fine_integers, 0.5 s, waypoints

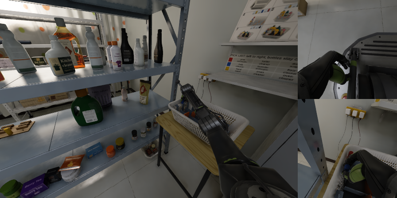R 621 -667 861, 44 -3 -90, 4 -100 5, 12, tips 18 34 123, 24 59 124, 6 62 124, -10 43 56, -22 42 51. L 61 180 319, -30 -48 -82, -74 -43 52, 17, tips 15 -30 124, 23 -62 125, 6 -63 125, -10 -41 66, -21 -39 60. Base. Head -29 29. Camera 99 -44 1285, 77 -42 -48, -48 -88 0
62084,-66652,86074,30232,789,6931,1152,1777,3394,12348,2386,5912,12427,627,6179,12446,-1007,4283,5568,-2209,4155,5057,6144,18008,31927,22511,-11777,-636,1741,1498,-3039,12412,2344,-6245,12549,584,-6314,12523,-970,-4066,6624,-2103,-3870,5991,0,0,0,-4990,4979

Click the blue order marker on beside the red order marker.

61686,-66564,85669,30295,749,6881,46,1763,5468,11552,2227,5207,12184,577,5050,12068,-1035,4265,5581,-2179,4154,5055,6102,18025,31926,22517,-11779,-634,1733,1503,-3047,12412,2343,-6295,12550,581,-6347,12527,-973,-4070,6584,-2079,-3863,5988,5,-4,0,-4984,4979
